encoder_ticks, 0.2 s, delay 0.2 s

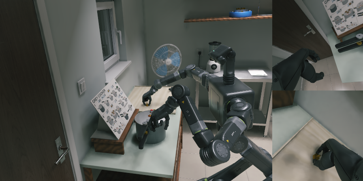R joints 96 80 -114 79 80 -34 23, 490 -589 27, -1 0 -100, 96 -27 -1, 8, tips 15 31 124, 15 64 125, 7 44 67, -10 41 59, -21 40 53. L joints 78 49 -34 116 64 -113 47, 459 259 304, 0 1 -100, -100 -3 0, 44, tips 15 -17 124, 24 -76 125, 6 -77 126, -10 -41 66, -21 -39 60. Torso joints 258. Base. Camera 545 1216 911, 2 -93 -38, -100 1 -7
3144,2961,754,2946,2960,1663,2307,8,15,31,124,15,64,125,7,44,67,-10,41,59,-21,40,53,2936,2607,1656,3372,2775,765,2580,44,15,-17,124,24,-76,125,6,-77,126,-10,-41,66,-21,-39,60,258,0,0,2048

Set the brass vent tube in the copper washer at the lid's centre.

3181,2988,804,3038,3002,1594,2188,0,16,44,120,17,51,121,7,44,63,-10,42,56,-21,41,52,2936,2607,1656,3372,2775,766,2579,44,15,-18,124,24,-76,125,6,-76,126,-10,-41,66,-22,-39,60,258,0,0,2048
